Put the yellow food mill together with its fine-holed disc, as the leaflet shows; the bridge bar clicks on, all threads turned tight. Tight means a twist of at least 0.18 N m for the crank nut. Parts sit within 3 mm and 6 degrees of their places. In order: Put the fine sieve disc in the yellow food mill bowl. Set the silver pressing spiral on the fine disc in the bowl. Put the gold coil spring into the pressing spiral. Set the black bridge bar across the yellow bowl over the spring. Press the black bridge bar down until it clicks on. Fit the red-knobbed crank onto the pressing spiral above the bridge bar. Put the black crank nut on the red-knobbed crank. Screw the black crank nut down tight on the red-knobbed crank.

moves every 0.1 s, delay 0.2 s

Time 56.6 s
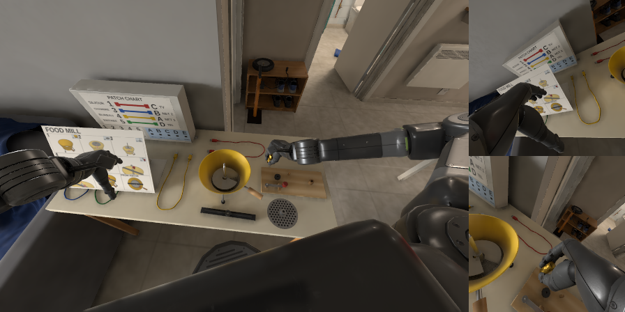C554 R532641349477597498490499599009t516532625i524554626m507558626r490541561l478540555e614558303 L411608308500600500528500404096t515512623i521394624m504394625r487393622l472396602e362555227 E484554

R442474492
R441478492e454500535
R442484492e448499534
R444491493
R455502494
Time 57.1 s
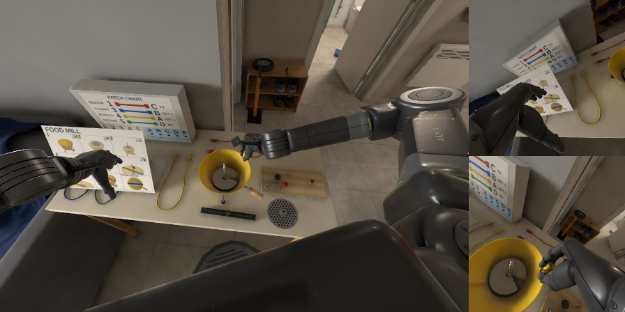C554 R505629345477597498490500599009t516532625i524554626m507558626r490541561l478540555e597558319 L411608308500600500528500404096t515512623i521394624m504394625r487393622l472396602e362555227 E484554

R468509495
R484514497
R494514498
R501510500
hold
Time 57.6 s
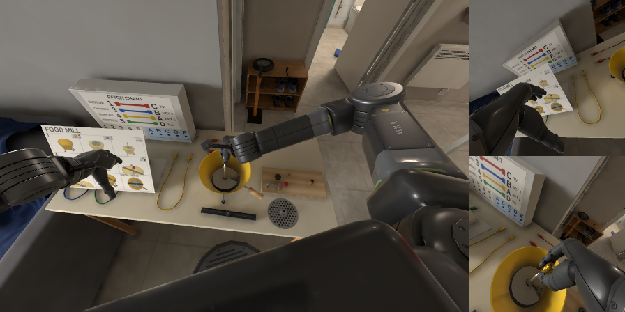C554 R489631343477597498490500599009t516532625i524554626m507558626r490541561l478540555e578561328 L411608308500600500528500404096t515512623i521394624m504394625r487393622l472396602e363554227 E484554

hold
hold
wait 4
Rt499507498m499497499
hold
hold
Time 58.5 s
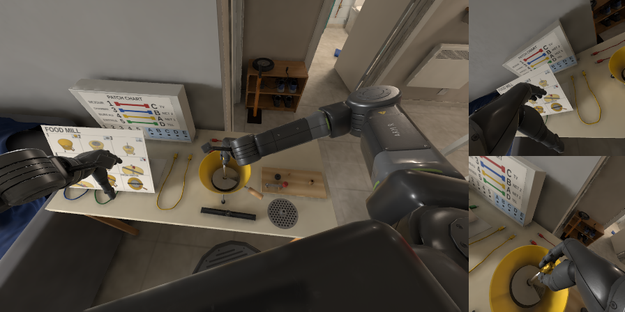C554 R489633343477597498490500599009t516532625i524554626m507558626r490541561l478540555e578563328 L411607308500600500528500404096t515512623i521394624m504394625r487393622l472396602e363554227 E484554

hold
R500501500
R500503500
R500505499
R501507499e498502500
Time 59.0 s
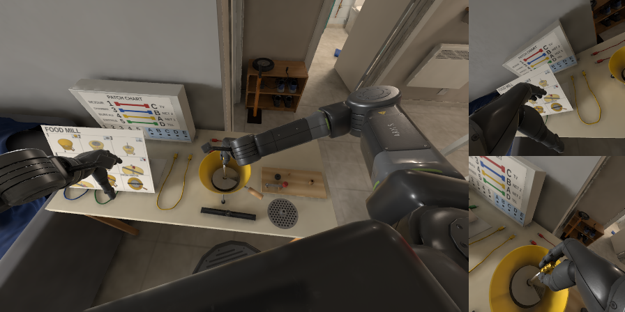C554 R488634343477597498490500599009t515533625i524554626m506559626r490541561l478540555e578563328 L411607308500600500528500404096t515512623i521394624m504394625r487393622l472396602e363554227 E484554

R501510500e498503500
R501513500e498507499
R501517499e498509499
R501521499
R501526500
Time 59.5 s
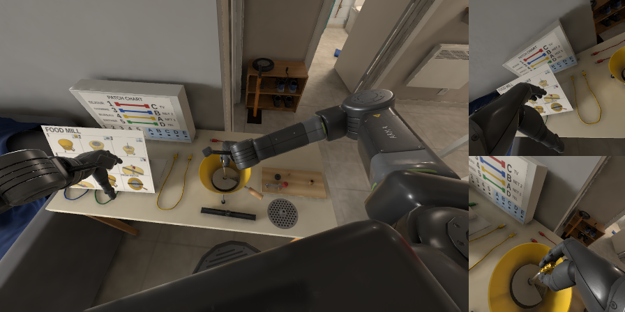C554 R488639343477597498490500599009t515533625i524554626m506559626r490541561l478540555e577565328 L411608308500600500528500404096t515512623i521394624m504394625r487393622l472396602e363555227 E484554

R501530500
R501532499e494519496
R501532499e493518496
R501529499e493515497
R501523500
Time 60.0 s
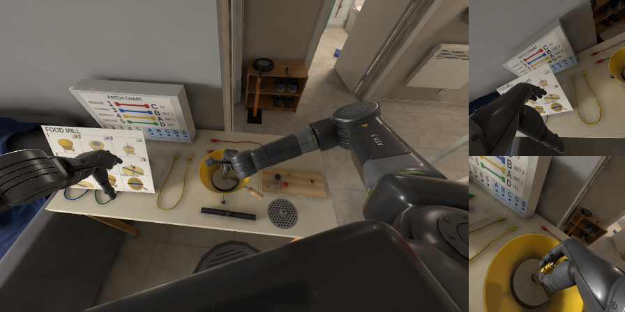C554 R488652343477597498490500599009t515533625i524554626m506559626r490541561l478540555e574572326 L411608308500600500528500404096t515512623i521394624m504394625r487393622l472396602e363555227 E484554

R501517500
R501510500
R501506499
Rt501506499m500496499
hold
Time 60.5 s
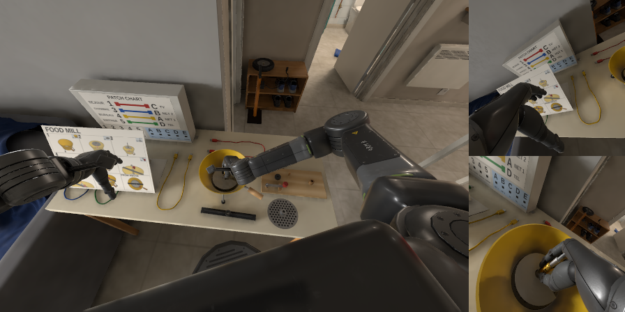C554 R488661343477597498490500599009t515533625i524554626m506559626r490541561l478540555e572578325 L411608308500600500528500404096t515512623i521394624m504394625r487393622l472396602e363555227 E484554

R501499500
hold
hold
R501499500501501500500t500503499i500498499m500498499
R501499500501502500500t499500500i500501500m500501500
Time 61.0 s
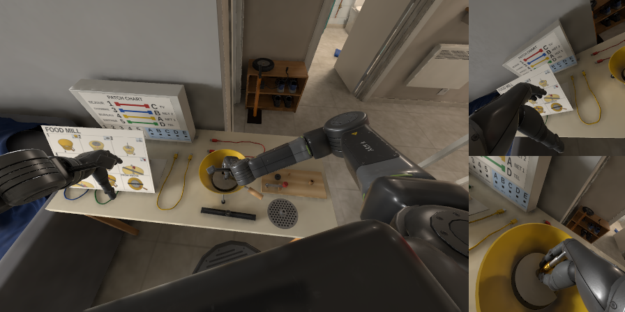C554 R488662343477597498490500599009t515532625i524554626m506559626r490541561l478540555e572579325 L411608308500600500528500404096t515512623i521394624m504394625r487393622l472396602e363555227 E484554

R501499499500503500500t500499500
R501496499500503501500t500498500i500502500m500502500
R501490499t500498500i500502500m500502500
R501481500500501500500t500497500i500503500m500503500
R501469500t500493500i499511500m500507500r500500502l500500501e504481506
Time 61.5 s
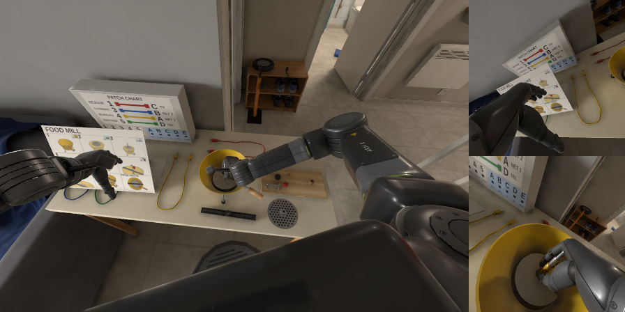C554 R489661343477597499493499600013t515530625i524556626m506560626r490541561l478540555e572579325 L411608308500600500528500404096t515512623i521394624m504394625r487393622l472396602e363555227 E484554

R501459499t500489499i499516499m500512499l500499502e506475507
R501452499t500486499i499518499m500514499l501499503e508472507
R501450496t500491499r500500502e508474505
R504455481501502498500t500496500i500506500r500500502e503479505
R506463463503504496500r500500502l500500501e494489505
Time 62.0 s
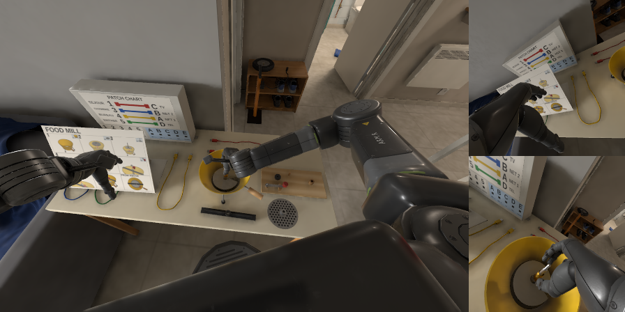C554 R489645343477597500494499600041t515518624i523574625m506574625r490541563l479539558e574571327 L411608308500600500528500404096t515512623i521394624m504394625r487393622l472396602e363554227 E484554

R508481447504505494500l500500501e482505504
R508498441504505494500r500499501e473519502
R508515439503505494500r500499501e465532498
R508526441503505494500e460541493
R507534445504505494500e459547488
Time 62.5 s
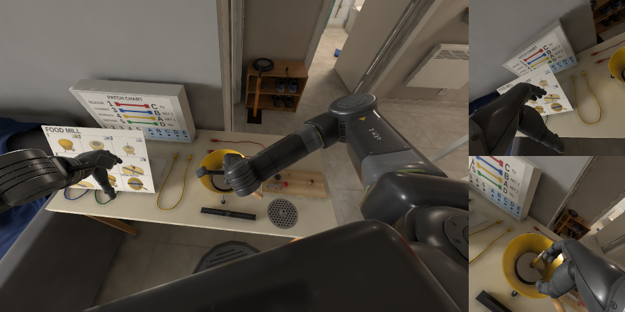C554 R492634324484599506500494600046t515516624i523578625m506577625r490541565l479539559e571568329 L411608308500600500528500404096t515512623i521394624m504394625r487393622l472396602e363555227 E484554

R506540450504506494500e460550482
R503547460504506494500e465548477
R501552472503505494500e472543475
R497552492503505494500e479531479
R494548510503505494500
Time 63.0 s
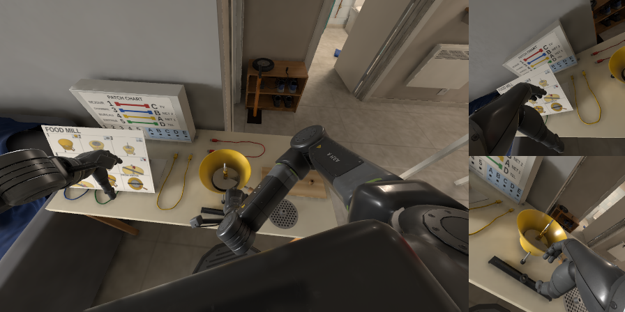C554 R495653301494599513508488599046t515516624i523578625m506577625r490540566l479539559e553589323 L411608308500600500528500404096t515512623i521394624m504394625r487393622l472396602e363555227 E484554

R494538517e494516487
R496529513501502498500e502516487
R499516506e504511491
Re502505495
hold
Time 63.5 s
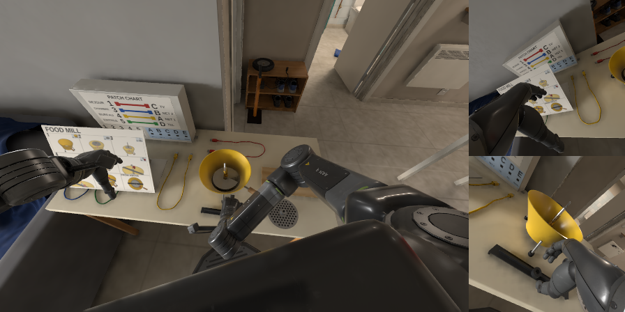C554 R493672304502599516513483598046t515516624i523578625m506577625r490540566l479539559e548600315 L411608308500600500528500404096t515512623i521394624m504394625r487393622l472396602e363555227 E484554

hold
hold
R500507500t500505500i500495500m500495500
R499515501e501510491
R499520500t500505500i500495500m500495500e504515487
R500518500t500505500i500495500m500495500e503513488
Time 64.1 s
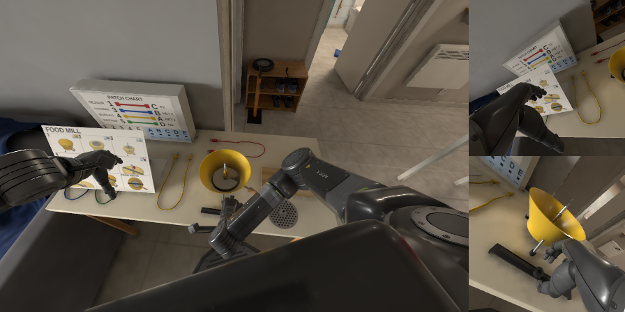C554 R492674305502599517513483598042t515518625i523575625m506575625r490540566l479539559e549602313 L411608308500600500528500404096t515512623i521394624m504394625r487393622l472396602e363555227 E484554

R501511500t500504500i500495500m500495500e501507493
R501504500501499500500t500504500i500495500m500495500
Rt500504500i500495500m500495500
Rt500505500i500495500m500495500
Rt500505500i500495500m500495500
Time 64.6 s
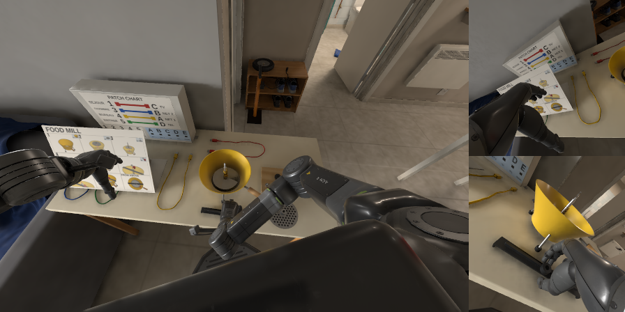C554 R492680305502599517513483598029t515524625i523568625m506567625r490540566l479539559e550606310 L411608309500600500528500404096t515512623i521394624m504394625r487393622l472396602e363555228 E484554

Rt500505500i500495500m500495500
Rt500502500i500499500m500499500
Rt501506498i500498499m500498498r500500499
Rt501511497i499497499m500496498r500500497l500500497
R502494500i499496499l501500497
R504484499t501511497i499495498m500495498r500500497
R509471496t501510498i500494498m500494498r500500497l501501498
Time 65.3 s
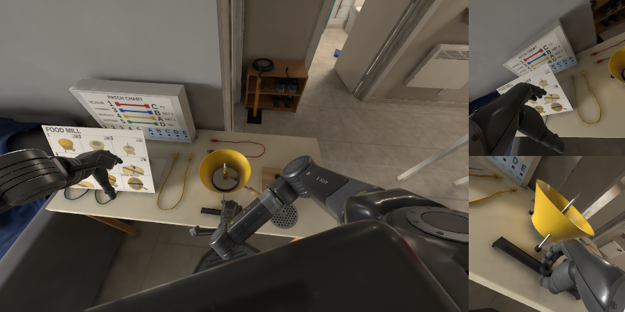C554 R492680305502598517512483598020t515528624i523563625m506563625r490540564l479539558e550606309 L411608309500600500528500404096t515512623i521394624m504394625r487393622l472396602e363555228 E484554

R516461492l501500498e513489511
R519459490r500500497l500500498e513488511
R517466493i499495499r500500497l500500498e511488510
R510473496499499500500e498482514
R509476498r500501498l500501498e474461529
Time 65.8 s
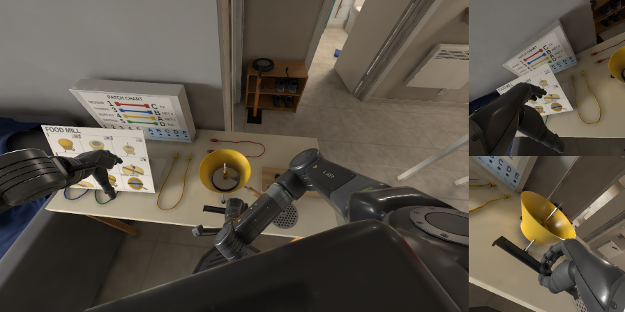C554 R497667302502598517512483598018t515529624i524562625m506562625r490540561l479539555e554603313 L411608308500600500528500404096t515512623i521394624m504394625r487393622l472396602e363555228 E484554

R510475501500500500500e468454531
R510467510e479451529
R507458519500500499500r499501499l500501499e498455522
R500455530e508455520
R494458537e512455517
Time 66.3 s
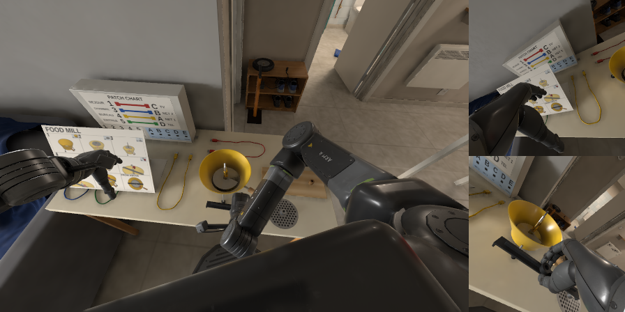C554 R502652303501599517512483598018t515529624i524562625m506562625r491541558l479540552e548587324 L411608308500600500528500404096t515512623i521394624m504394625r487393622l472396602e363555227 E484554

R488464543r500501499l500501499e509453515
R484468546e508456511
R482473549500499500500e509463507
R482477550e510468505
R483483548e506476503
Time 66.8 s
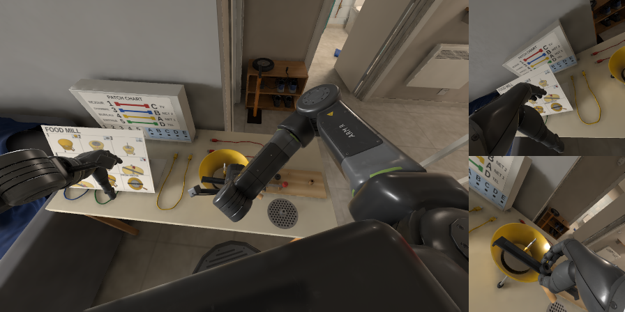C554 R497635322502599517511483598018t515529624i524562625m506562625r490542556l478542551e551565332 L411608308500600500528500404096t515512623i521394624m504394625r487393622l472396602e363555227 E484554

R484490544e503484502
R487501532
R491510519501499501500e500510499
R496511507
hold
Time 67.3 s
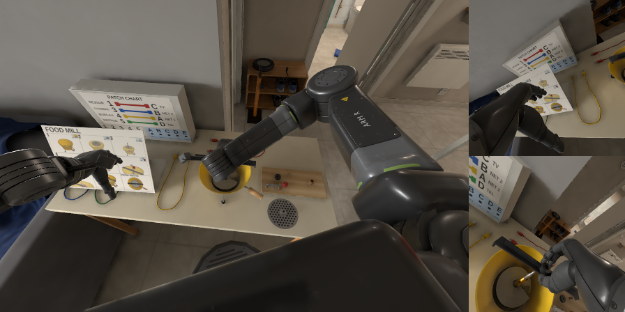C554 R489630342502599517510483598018t515529624i524562625m506562625r490542556l478542551e554555333 L411608308500600500528500404096t515512623i521394624m504394625r487393622l472396602e363555227 E484554

hold
hold
hold
R502502499503500499500
R502506499506499499500
R503511498506499499500
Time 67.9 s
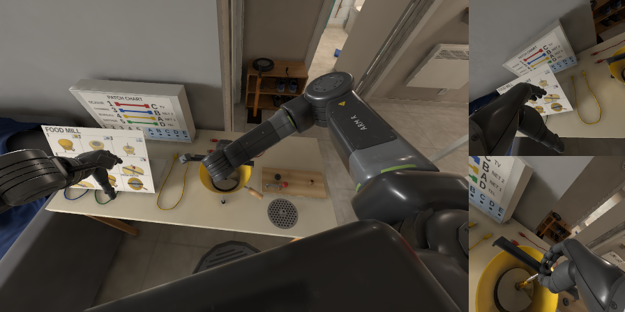C554 R488633343501598517509483598018t515529624i524562625m506562625r490542556l478542551e554559333 L411608308500600500528500404096t515512623i521394624m504394625r487393622l472396602e363555227 E484554

R502514499505499500500
R502518499
R501521499
R501523499
R501522499e494512497
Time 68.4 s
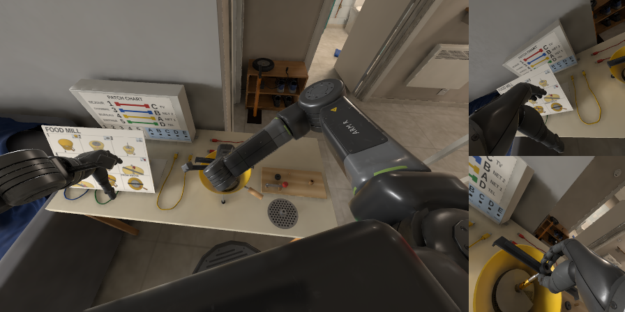C554 R488637343502597524508476597018t515529624i524562625m506562625r490542556l478542551e552563332 L411608308500600500528500404096t515512623i521394624m504394625r487393622l472396602e363555227 E484554

R501518500
R501514499
R501511499
R502508500
R501504500
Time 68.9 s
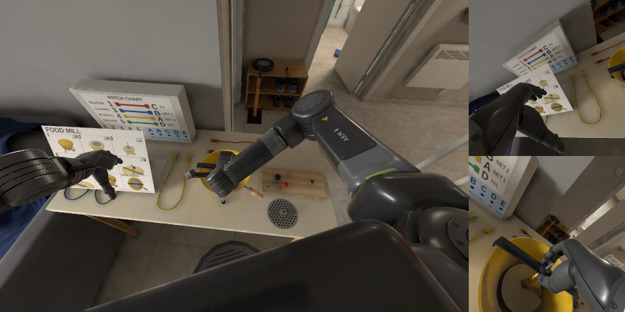C554 R488648343502597525508475597018t515529624i524562625m506562625r490542556l478542551e550569331 L411608308500600500528500404096t515512623i521394624m504394625r487393622l472396602e363555227 E484554

hold
Rt500510497m500497499r500501499
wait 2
Rt500505499i500498499m500498499
R501499500t500500501i500499500m500499500r500499500
R501498500t500499500i500501500m500501500
R501497500499500500500t500498500i500502500m500502500
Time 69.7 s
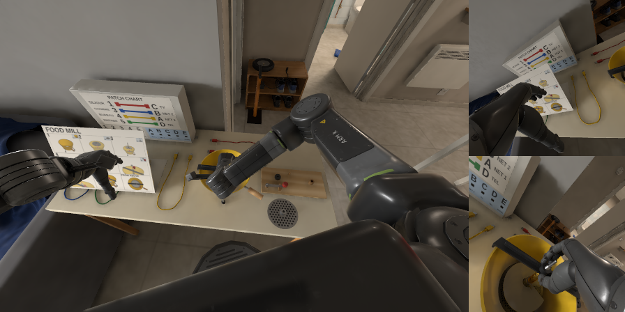C554 R488651343502597525508475596019t515529624i524562625m506562625r490543556l478542551e549571330 L411608308500600500528500404096t515512623i521394624m504394625r487393622l472396602e363555227 E484554

R502495500496500500500t500498499i500503500m500503500
R502492501493500500500t500497500i500503500m500503500
R501487502489501501500t500495500i500507500m500507500r500499504l500498503
R502485502486502502500t500496500r500499503l500499503e514482504
R506485501485502502500r500499507l501498506
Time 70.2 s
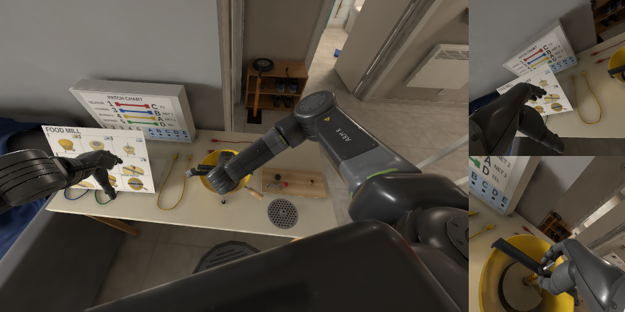C554 R489649343502598520508480598024t515526624i524565625m506565625r490542556l478542551e551569331 L411608308500600500528500404096t515512623i521394624m504394625r487393622l472396602e363555227 E484554

R512488500487501501500l500500504
R518492498492500501500t501500500r500500503
R521496497r500500502l500500502
R516499497r500500502
hold
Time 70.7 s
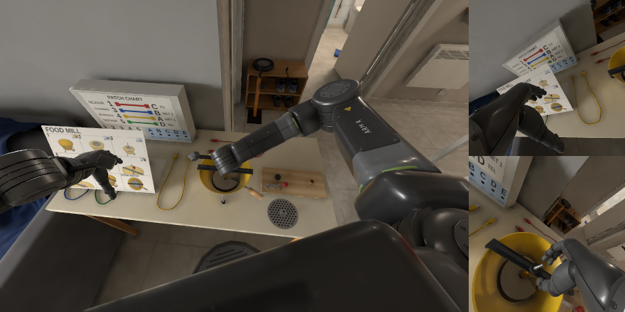C554 R493644342500600500510500599034t515522624i524571625m506571625r490541563l478540557e560562332 L411608308500600500528500404096t515512623i521394624m504394625r487393622l472396602e363555227 E484554

Rr500500502l500500501
hold
hold
R501500500t500505500i500495500m500496500l501499501
R501501500
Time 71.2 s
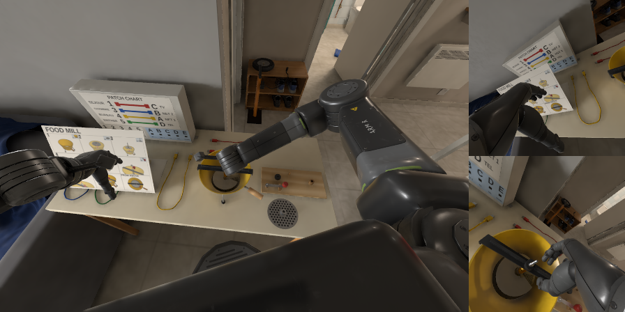C554 R496644342500600500510500599034t515522624i524571625m506571625r490540566l478540559e563562331 L411608308500600500528500404096t515512623i521394624m504394625r487393622l472396602e363555227 E484554

R501502499t500505500
R501502499t500504500i500495500m500496500
R501502499t500504500i500495500m500496500
R501502500t500504500i500495500m500496500
R501502500t499504500i500495500m500496500
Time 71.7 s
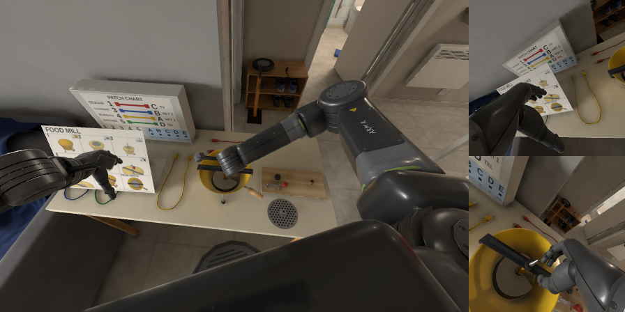C554 R496645342500600500510500599022t515528624i524565625m506566625r490540566l479539560e563562331 L411608308500600500528500404096t515512623i521394624m504394625r487393622l472396602e363555227 E484554

R501502500t499504500i500495500m500496500
R501502499t500504500i500495500m500496500
R501502499t500505500i500495500m500496500
R501503500t500505500i500495500m500496500
R502505500t500505500i500495500m500496500
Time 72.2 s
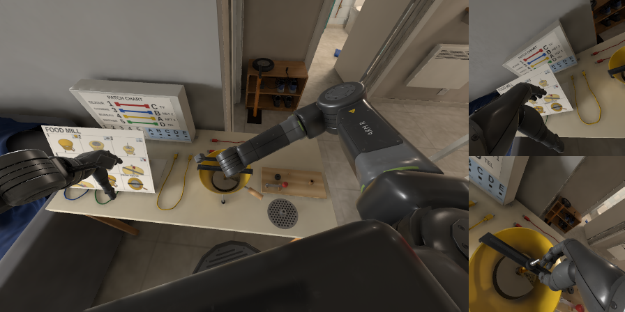C554 R496646342500600500510500599009t515534624i524557625m506559625r490540566l479539560e563563331 L411608308500600500528500404096t515512623i521394624m504394625r487393622l472396602e363555227 E484554

R502507499t500505500i500496500m500496500
R502507499t500505500m500496500e496502500
R501508498t500500499m500496500
R502510498t501506498i499497499m500499499
R502512498t501509497i499496499m500499499r500500498l500500498
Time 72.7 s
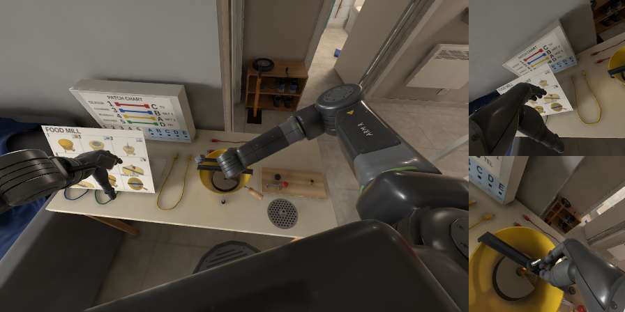C554 R495648343500600501510499599000t515539625i524551626m506554625r490540566l479539560e562564331 L411608308500600500528500404096t515512623i521394624m504394625r487393622l472396602e363555227 E484554

R502513497r500500497
R502513497i499496498l500500498
Ri498493497m500498499r500501498l500501498
Rt502511497i498493497m500497499r500501498
R502511498498500499500t502512496i498492497l500501498
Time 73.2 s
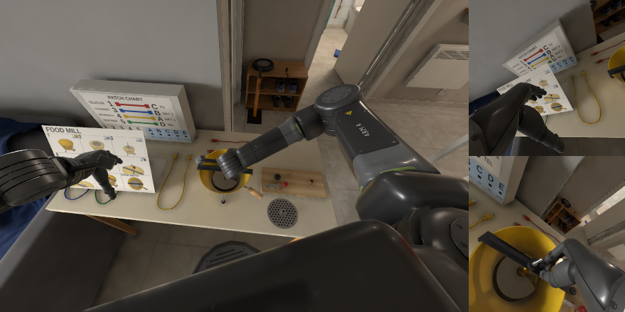C554 R495649343500600501510499599001t514538625i525554627m506554625r490540563l479539558e562565332 L411608309500600500528500404096t515512623i521394624m504394625r487393622l472396602e363555228 E484554

Rt502513496i497491497m499496499r500500498
Rt502514495m499495498l500500498
Rt502516495i497490497r499501498
R503507497
R503501497t503518494i497489496m500494498r500501498l500501499
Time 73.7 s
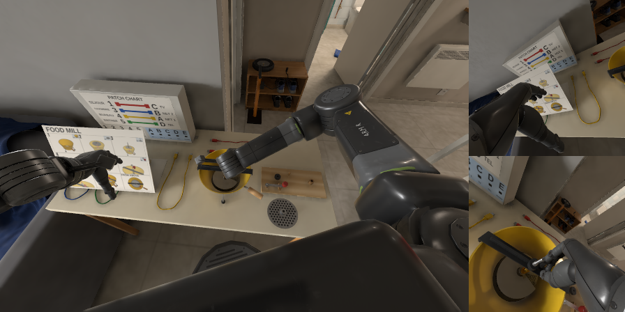C554 R495649343500600501510499599001t514538624i524554626m506554624r490541561l478540555e562565332 L411608309500600500528500404096t515512623i521394624m504394625r487393622l472396602e363555228 E484554

R503494498
R502488498t502518493i497487494m499492496r500500498l501501498
R502487498t502513495i498489496m499494497
Rt502509497i499493497l501500500
Rt502510496
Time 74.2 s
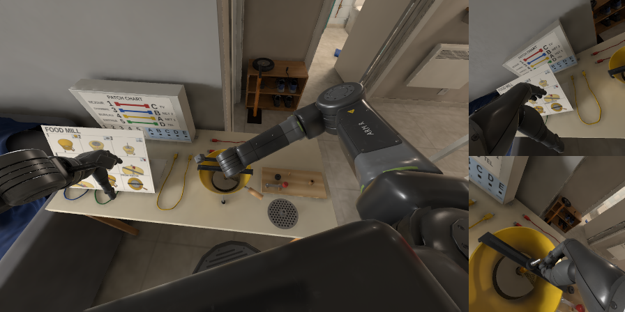C554 R496646342501600499510500599000t514545623i524550625m506552624r490542558l479541553e563564331 L411608308500600500528500404096t515512623i521394624m504394625r487393622l472396602e363555227 E484554

Rt502511496i497493497m500495498
R501499500t502512495i497492497
Rm500494497
R501498500t502504498i499498499m500500499r500500502l500499501
R501497499t501488501i501513501m501511500r500500504l500499504
R501496499t500478501i501518500m501518501r500499503
Rt500478502i500514500m500517501r500497504l500499503
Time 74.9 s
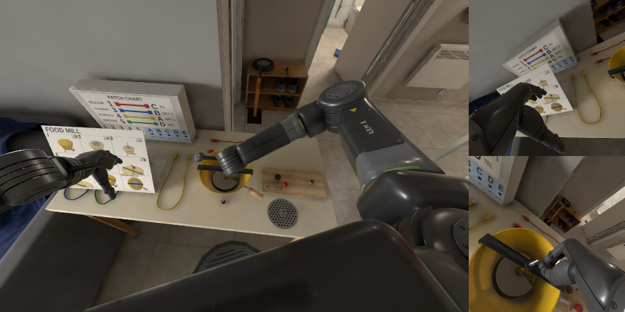C554 R496645342501600500510500599000t515545623i524551626m506553624r490542559l479541553e563563331 L411608308500600500528500404096t515512623i521394624m504394625r487393622l472396602e363555227 E484554

R501497500i499512499m500510501r500498504l500500502
R501497500r500500504l500500502
R498497500i500504500r500500502
R495498500r500501501e494496502
R488499501r500500501
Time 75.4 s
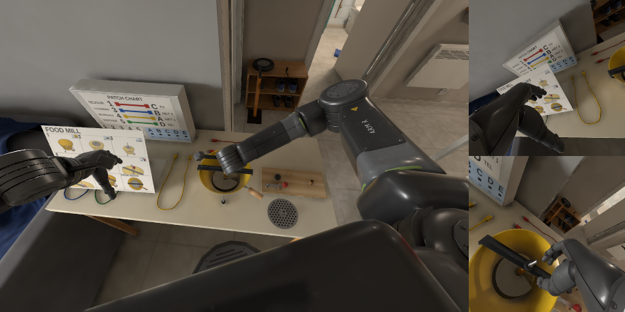C554 R496643342501600500510500599033t515523625i523571625m506571625r490540565l478540558e563562331 L411608308500600500528500404096t515512623i521394624m504394625r487393622l472396602e363555227 E484554

R484500502l501499501
R484506502
R489513501
R495518500
R500517500
